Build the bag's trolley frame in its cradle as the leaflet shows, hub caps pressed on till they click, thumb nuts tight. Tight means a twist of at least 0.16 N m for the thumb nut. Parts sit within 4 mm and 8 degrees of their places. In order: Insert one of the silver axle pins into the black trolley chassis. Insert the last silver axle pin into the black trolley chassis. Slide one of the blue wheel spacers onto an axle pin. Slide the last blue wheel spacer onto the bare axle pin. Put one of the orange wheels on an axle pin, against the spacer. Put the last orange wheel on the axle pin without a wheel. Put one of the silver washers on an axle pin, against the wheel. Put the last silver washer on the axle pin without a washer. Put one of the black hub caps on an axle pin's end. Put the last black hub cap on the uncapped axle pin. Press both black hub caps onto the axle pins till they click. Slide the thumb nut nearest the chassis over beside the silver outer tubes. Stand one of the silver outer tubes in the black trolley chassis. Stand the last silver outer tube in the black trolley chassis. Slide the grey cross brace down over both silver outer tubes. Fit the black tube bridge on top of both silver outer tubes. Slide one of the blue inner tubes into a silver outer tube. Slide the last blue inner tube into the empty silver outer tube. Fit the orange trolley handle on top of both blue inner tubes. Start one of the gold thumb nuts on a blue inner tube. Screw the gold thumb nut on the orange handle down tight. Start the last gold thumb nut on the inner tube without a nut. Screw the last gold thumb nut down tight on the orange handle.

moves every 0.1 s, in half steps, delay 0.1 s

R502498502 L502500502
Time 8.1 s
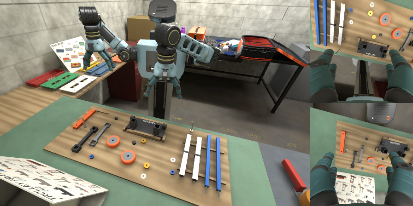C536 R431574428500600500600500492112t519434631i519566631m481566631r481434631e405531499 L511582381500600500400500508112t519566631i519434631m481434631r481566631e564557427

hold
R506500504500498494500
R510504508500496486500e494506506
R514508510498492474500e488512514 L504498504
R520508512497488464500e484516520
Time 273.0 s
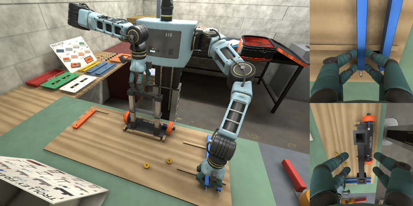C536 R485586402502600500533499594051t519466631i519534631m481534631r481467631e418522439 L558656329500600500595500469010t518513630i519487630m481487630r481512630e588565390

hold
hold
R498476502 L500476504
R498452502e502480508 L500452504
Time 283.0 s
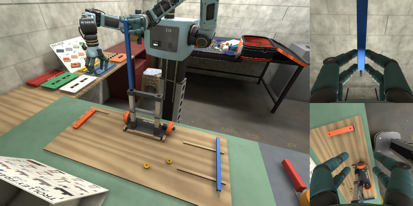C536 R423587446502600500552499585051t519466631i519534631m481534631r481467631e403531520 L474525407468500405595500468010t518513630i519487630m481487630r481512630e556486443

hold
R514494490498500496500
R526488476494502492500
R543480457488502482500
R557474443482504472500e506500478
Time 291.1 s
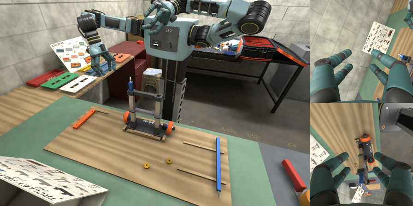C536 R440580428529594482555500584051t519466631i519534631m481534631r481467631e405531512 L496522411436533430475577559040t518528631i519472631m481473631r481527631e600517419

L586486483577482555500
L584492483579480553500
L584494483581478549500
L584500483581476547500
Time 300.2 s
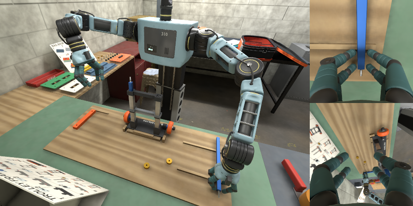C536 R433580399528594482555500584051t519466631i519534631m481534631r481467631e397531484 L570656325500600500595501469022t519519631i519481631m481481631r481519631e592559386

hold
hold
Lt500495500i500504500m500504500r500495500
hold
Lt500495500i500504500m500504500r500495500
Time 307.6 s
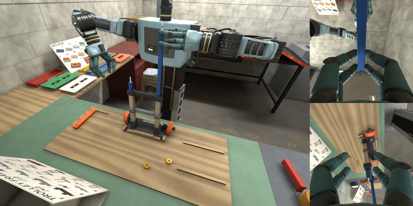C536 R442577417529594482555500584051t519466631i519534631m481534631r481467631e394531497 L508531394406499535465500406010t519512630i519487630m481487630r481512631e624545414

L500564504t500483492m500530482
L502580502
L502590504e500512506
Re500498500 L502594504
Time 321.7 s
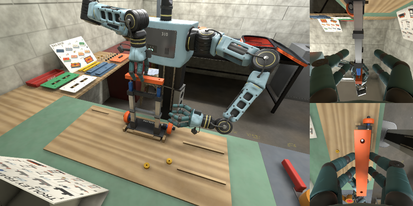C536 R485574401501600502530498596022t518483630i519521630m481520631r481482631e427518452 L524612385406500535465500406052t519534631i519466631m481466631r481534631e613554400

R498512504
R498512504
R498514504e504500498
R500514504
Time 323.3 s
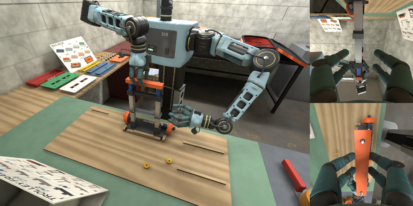C536 R485579401501600501530498596025t518481631i519523631m481522631r481480631e427519452 L524612385406500535465500406052t519534631i519466631m481466631r481534631e613554400

Rt500492500i500507500r500492500
Ri500503500m500504500r500495500
hold
hold
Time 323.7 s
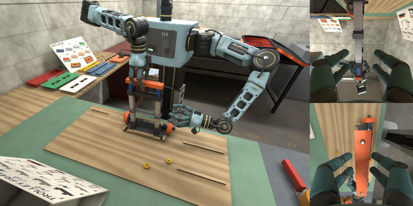C536 R485579401501600501530498596040t518472631i519529631m481528631r481472631e427520452 L524612385406500535465500406052t519534631i519466631m481466631r481534631e613554400

hold
R496482504 L488508490494500492500
R488464504t500500501 L476520478488502484500
R460446507 L461532463476504468500
R430440509 L449542453463506455500e470484468
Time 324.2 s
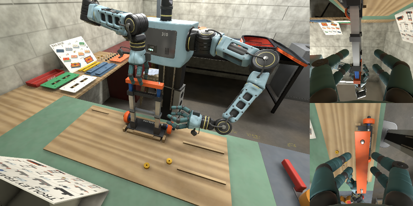C536 R484576401501600501530498595040t518472631i519528631m481528631r481472631e426519452 L522614383407506536464498407052t519534631i519466631m481466631r481534631e612554399

R398442511 L443546447453510441500e463476465
R378446516500498502500 L441546443449512433500e457472461
R366452516e441494561 L443544443447514429500e443472455
R364456516e445498561 L443542443445518429500e427470447
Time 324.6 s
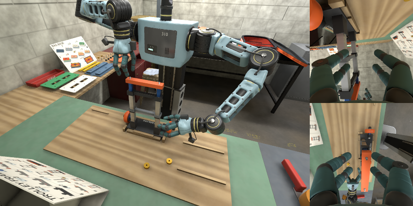C536 R467566403502600501529499596040t518472631i519528631m481528631r481472631e418517460 L513624374418545535455488411052t519534631i519466631m481466631r481534631e606552393

R370458516e453500557 L443542445447522429500e401464441
R380462514e461502553 L441544445449524427500e375466438
R398468513 L441548443451526425500e351474442
R422476511 L439552441455526425500e327484454
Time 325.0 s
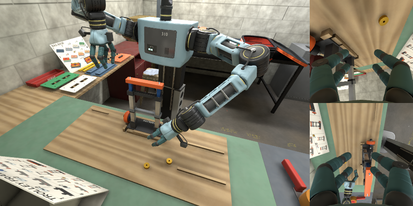C536 R446559405501600501529499596040t518472631i519528631m481528631r481472631e409517470 L504632364449582525438486423052t519534631i519466631m481466631r481534631e591547384

R452486509e492500512 L437558441461526431500e318510473
Re496500504 L441562445467522438500e322532493
L455562463477516456500
R502498502 L474556480
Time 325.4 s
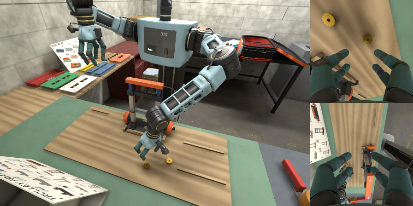C536 R437557406501600501529498596040t518472631i519528631m481528631r481472631e407517474 L494643353488599511424497435052t519534631i519466631m481466631r481534631e563547378

L490538494
hold
hold
hold
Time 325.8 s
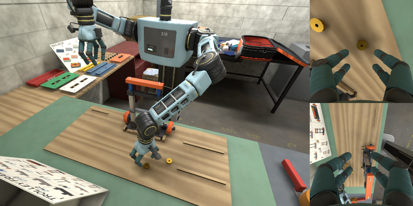C536 R438557406501600501529498596040t518472631i519528631m481528631r481472631e407517474 L492649351494600507422500437052t519534631i519466631m481466631r481534631e551553380

hold
L500514502498500498500t500494500i500506500m500506500r500494500
L500528500t500488500i500512500m500512500r500488500
L500540500t500488500i500512500m500512500r500488500
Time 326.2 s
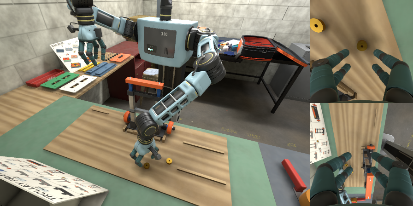C536 R437557406501600501529498596040t518472631i519528631m481528631r481472631e407517474 L492650351495600507422500437046t519531631i519469631m481469631r481531631e551553380

L500542500t500489500i500512500m500512500r500488500
L502534502t500498499i500504499m500504499r500496499
L502524504t500494498i500509497m500509497r500491497
L502512504t500499500i500502500m500502500r500498500
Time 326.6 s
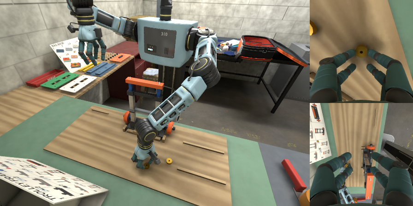C536 R437557406501600501529498596040t518472631i519528631m481528631r481472631e407517474 L492657350495600507422500437025t519520630i519480631m481480631r481520631e548558381

Lt500495500i500507499m500507499r500494499
Lt500492499i500510498m500508498r500492498
Lt500491497i500512496m500509497r500491497
Lt500490497i500514496m500508497r500492497
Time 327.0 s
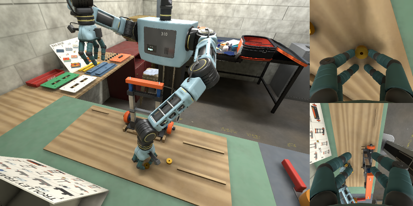C536 R437557406501600501529498596040t518472631i519528631m481528631r481472631e407517474 L492658351495600506422500437022t519519631i519481631m481489629r481512629e548559382

Lt500489497i500515495m500506498r500494498
hold
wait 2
R486496510 L502478502500498500500t500491497i500514496m500501500r500499500
R470494520 L502452502500496500500i500513496
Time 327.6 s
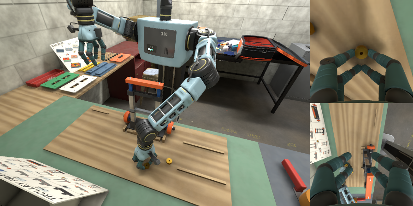C536 R437557406501600501529498596040t518472631i519528631m481528631r481472631e407517474 L492658351495600506422500437022t519519631i519481631m481493627r481507627e548559382

R446490535 L502412500500486500500t500492497i500513496m500500499r500500499
R433488543 L500384502500474498500t500493498i500512496m500499500r500501500
R433486543 L500360504500460498500
R443490537 L498350508500448496500t500491497i500514495m500502499r500498499
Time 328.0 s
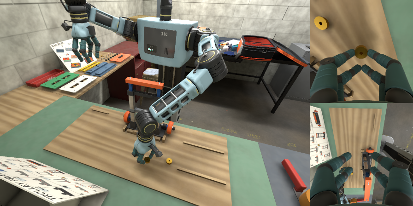C536 R427555412501600501529499596040t518472631i519528631m481528631r481472631e402519482 L492640350495600505431500428022t519519631i519480631m481492627r481508627e554547379

R464494525e490500524 L496348514500440498500i500516495m500503499r500497499e528408504
L494352522500436498500t500490497e520408508
L488356534502432498500i500516494
L485362546502428498500t500491497i500515494
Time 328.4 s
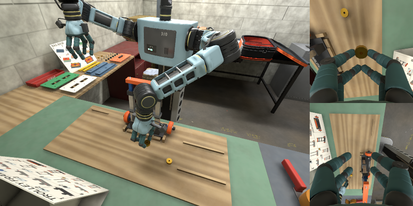C536 R422555414501600501529499596040t518472631i519528631m481528631r481472631e401519485 L491618353494600502457499410022t519519631i519481631m481493627r481507627e558535379

L477368560502426498500
L471376572500426498500t500492497i500513495m500501500r500499500
L465384585502426498500r500500501
L463392593502428498500r500499500
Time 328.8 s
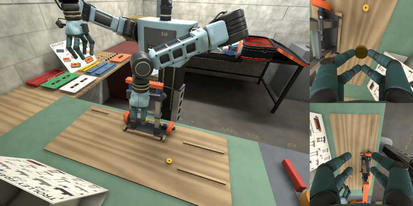C536 R422555414501600502529498596040t518472631i519528631m481528631r481472631e401519485 L487597362494600500498499400022t519519631i519481631m481493628r481507627e561521383

L459398601502430500500i500514495e473428540
L458404607500432500500
L456406613500434502500
L454408615500440502500
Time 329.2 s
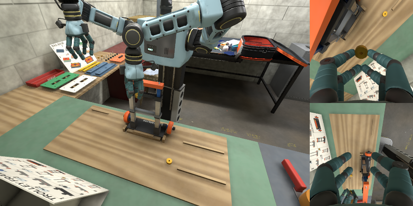C536 R422555414501600502529498596040t518472631i519528631m481528631r481472631e401519485 L479580379495600497538499408022t519519631i519481631m481493628r481507628e557508389

L454414615502448502500
L456428609502458502500
L467462584502474502500
L479496556
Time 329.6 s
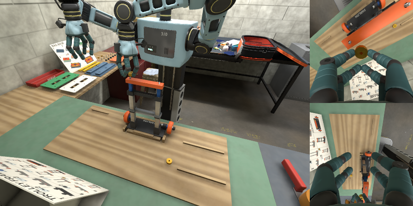C536 R422555415501600501529498596040t518472631i519528631m481528631r481472631e401519485 L472566397495600495564500423022t519519631i519481631m481493628r481507628e551498398

L490510530502496500500
hold
L502502504t500491498i500515495m500502499r500498499
hold
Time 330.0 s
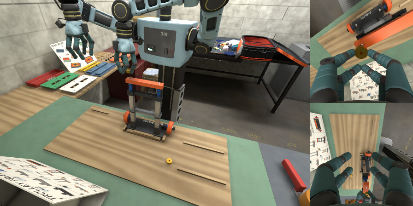C536 R422555414501600501529498596040t518472631i519528631m481528631r481472631e401519485 L469567403495600495566500425022t519519631i519481631m481493628r481507628e547496401

hold
hold
Lt500493498i500512496m500499500r500501500
Lt500494498i500510497m500497501r500503501
R506498500 L506500498t500495498i500509497m500496501r500504501
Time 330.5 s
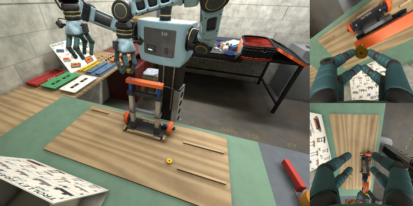C536 R422555415501600501529498596040t518472631i519528631m481528631r481472631e401519485 L469567403495600496566500425022t519519631i519481631m481493628r481507628e547496401

hold
R506498500 Lt500493498i500511497m500500499r500500499
Lt500491497i500515495m500505498r500495498
L502498502t500490497i500516495m500506498r500494498
